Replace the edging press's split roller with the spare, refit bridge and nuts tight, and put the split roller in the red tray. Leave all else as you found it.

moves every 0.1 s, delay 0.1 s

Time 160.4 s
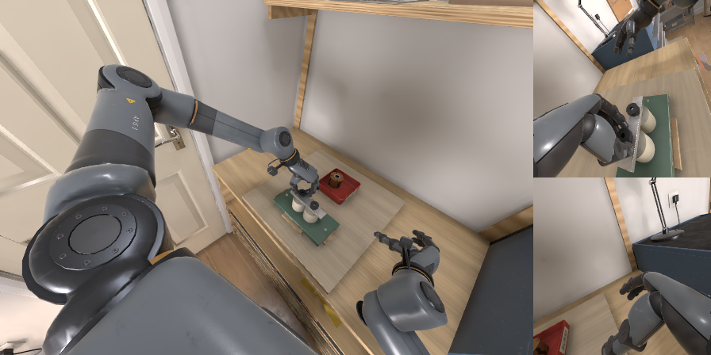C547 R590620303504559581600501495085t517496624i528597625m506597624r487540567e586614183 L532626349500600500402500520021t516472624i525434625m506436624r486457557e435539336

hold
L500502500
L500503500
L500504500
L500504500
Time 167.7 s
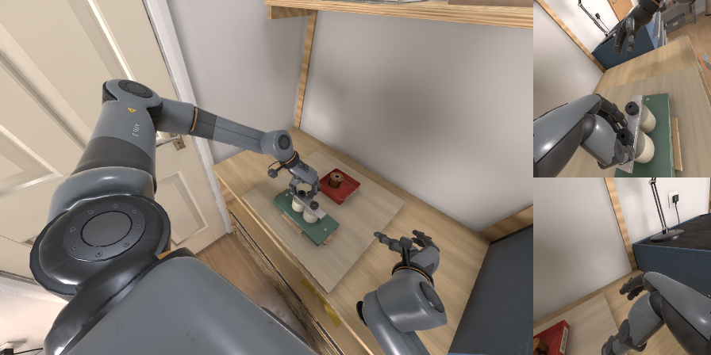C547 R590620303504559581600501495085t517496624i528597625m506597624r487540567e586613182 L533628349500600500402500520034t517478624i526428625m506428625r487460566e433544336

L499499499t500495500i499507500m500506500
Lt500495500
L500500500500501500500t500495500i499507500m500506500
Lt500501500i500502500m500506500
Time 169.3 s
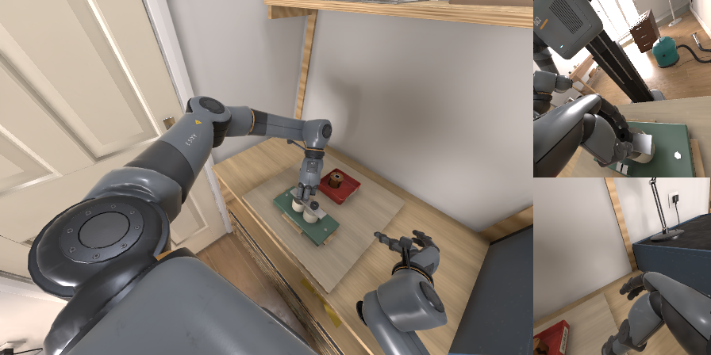C547 R590620303504559581600500495085t517496624i528597625m506597624r487540567e586613182 L533628349501600499530500595019t516472623i525435625m506437625r487460559e466554341

L501500499501560501500
L501500500501560500500m500512494r500499499
L501500500501560500500
L501500500501560500500e509474496
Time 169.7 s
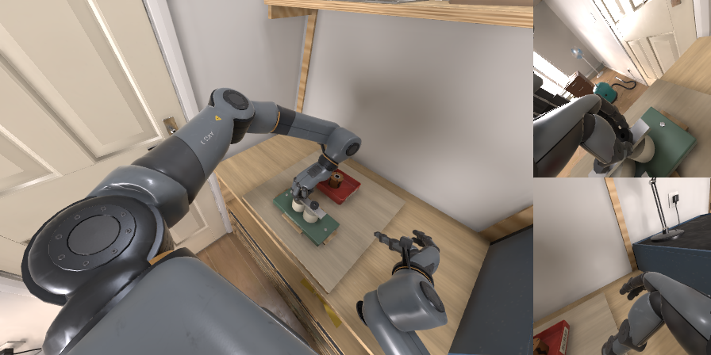C547 R590620303504559581600501495085t517496624i528597625m506597624r487540567e586614183 L533629349500600499593500536019t517472623i525435625m506437625r487458557e480550339

L501500500500560500500
L501500500500560500500
L501500500500560499500
L501500500500561499500
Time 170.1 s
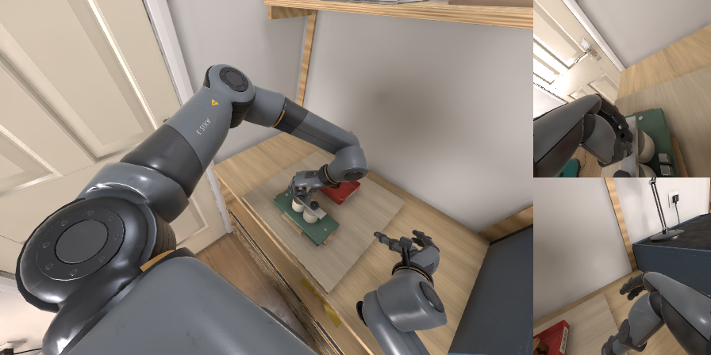C547 R590620303504559581600501495085t517496624i528597625m506597624r487540567e586614183 L533629349499600500586500450019t516472623i525435625m506437624r487458557e481539338

L500500500500561499500
L500500500499560500500
L500500500499559500500e461480498
L500500499499559499500
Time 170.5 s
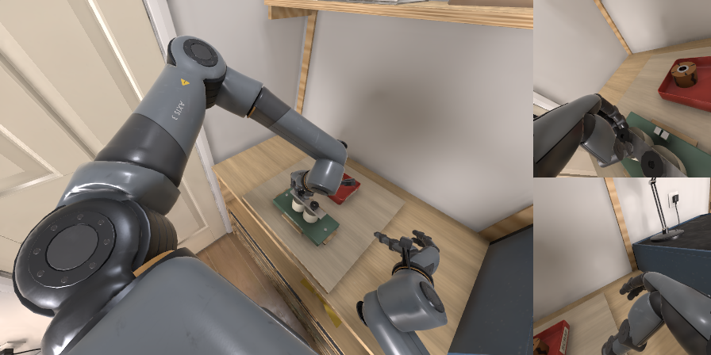C547 R590620303504559581600501495085t517496624i528597625m506597624r487540567e586613183 L533629349500600500513500401019t516472623i525435625m506437624r487458557e469529338

L500499499499558500500
L500499499499555500500e461490493
L499500498499551500500
L500499499500537499500
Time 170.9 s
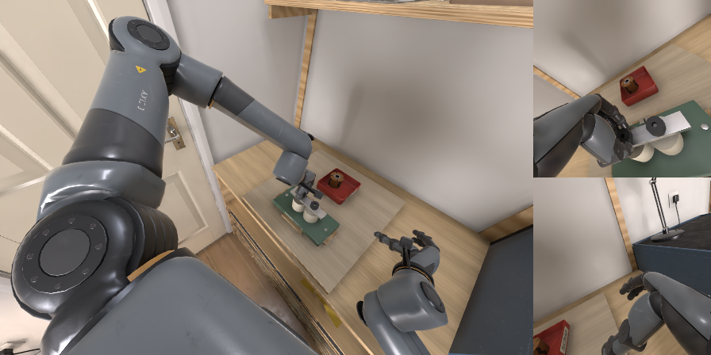C547 R590619303504559581600501495085t517496624i528597625m506597624r487540567e586613182 L533628349499600500434500425019t516472623i525435625m506437624r487458557e451523336

L500499499499516499500
L500499499499503500500
hold
Lt505473491r500499500
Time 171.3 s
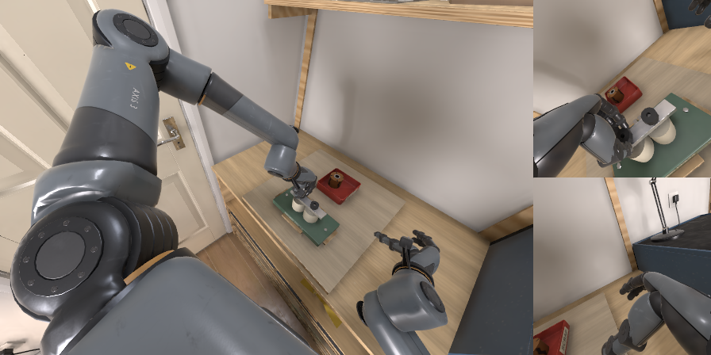C547 R590620303504559581600501495085t517496624i528597625m506597624r487540567e586613182 L533628349500600500418500443019t516472623i525435625m506437624r487458557e447521334

Lt502486497i499509498m500506498
Lt500500499i500499500m500500501r500501500
Lt500501500m500499500r500501500
Lt500501500i500499500m500499500
L500500499500496500500t500501500i500499500m500498499
L500500500500492500500t500503499i500497499m500497499
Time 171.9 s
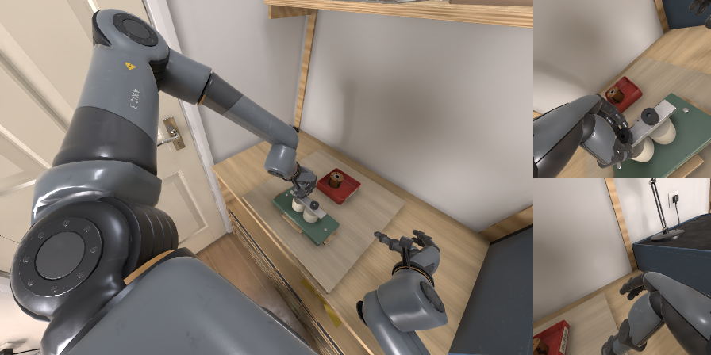C547 R590620303504559581600501495085t517496624i528597625m506597624r487540567e586614182 L533628349500600500418500442024t516475623i525433626m506435625r487458557e447521334

L500500500500477501500t501506500i501493499m500493499r500501504e508505504
L500500500500457501500t501504500i500495499r500502506
L501500500501444500500t501501501i500498500m500497500r500502506e535510508
L502500500501440500500r500500506
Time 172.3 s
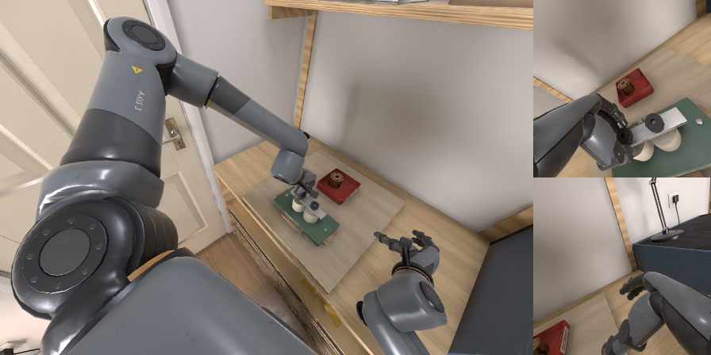C547 R590620303504559581600500495085t517496624i528597625m506597624r487540567e586614183 L533629349500600499444499417035t516479623i526428625m506429624r487459560e450524336

L502500501501440501500
L500501501501440501500e545516502
L500501500501440501500r500500501
L500500499501440501500
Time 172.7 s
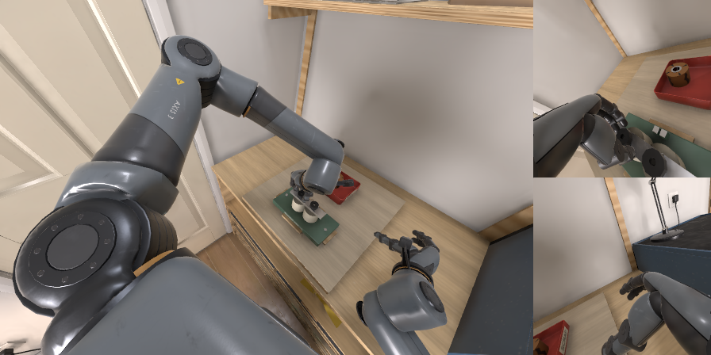C547 R590620303504559581600501495085t517496624i528597625m506597624r487540567e586614183 L533629349501600499529499404034t517478624i526428625m506428624r487459566e468530338

L500500499501440501500r500500501
L500500500500440501500
L500500500500441500500
L500500500501441500500
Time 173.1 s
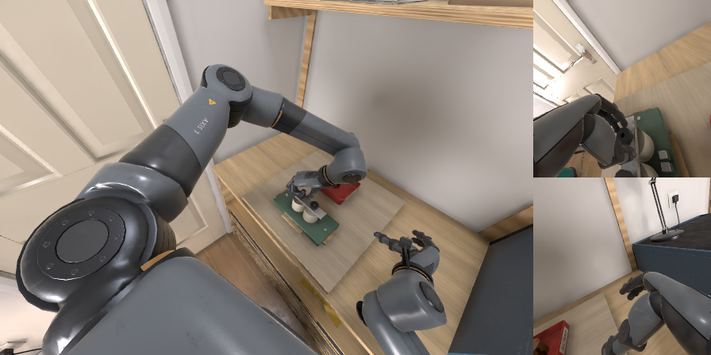C547 R590620303504559581600501495085t517496624i528597625m506597624r487540567e586614183 L533629349500600500593500464034t517478624i526428625m506428624r487460567e480541338

L499501500501441500500
L499501500500441500500e493518504
L499500501500441500500
L499499501501441500500
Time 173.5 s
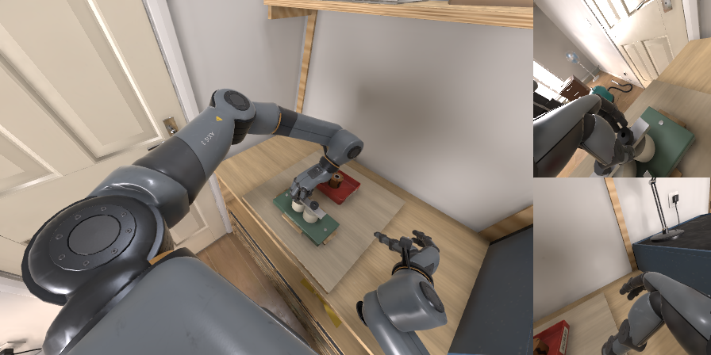C547 R590620303504559581600501495085t517496624i528597625m506597624r487540567e586614183 L533629349500600500586500550034t517478624i526428625m506428624r487459567e480550339

L499500500501441500500
L499500500501441499500
L499500500501441499500
L499500500500441499500
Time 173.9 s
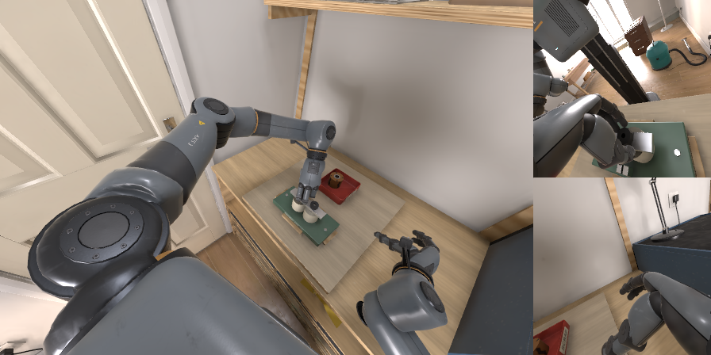C547 R590620303504559581600501495085t517496624i528597625m506597624r487540567e586613182 L533629349499600500515500599034t517478624i526428625m506428624r487459567e466555341

L499500500500441499500
L500500499501441500500e448487493
L501500499501441500500
L501499499501441499500
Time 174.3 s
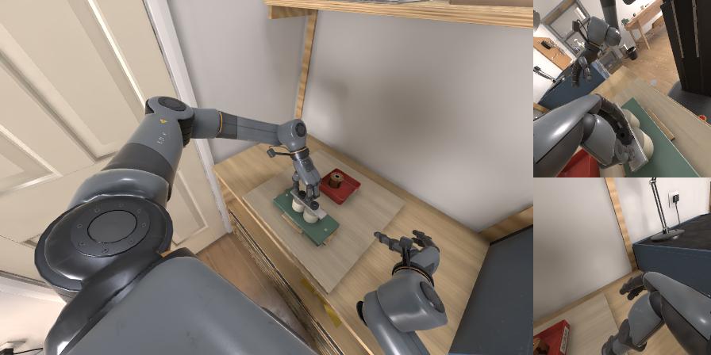C547 R590620303504559581600501495085t517496624i528597625m506597624r487540567e586613182 L533629349499600500432499574034t517478624i526428625m506429624r487459567e444553340

L500499498501456499500
L500498498501480498500
hold
hold
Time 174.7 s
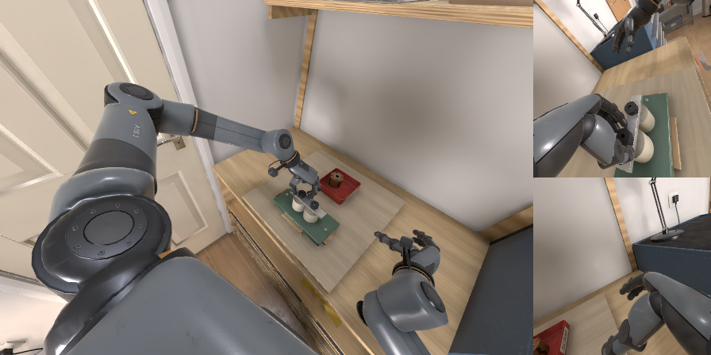C547 R590619303504559581600500495085t517496624i528597625m506597624r487540567e586614183 L533628349500600500402500520034t517478624i526428625m506429624r487459567e433546336

Lt500499500i500501500
L499500499t500494500i499506500m500504501
hold
L500500500500501501500t500495500i499506500m500505500
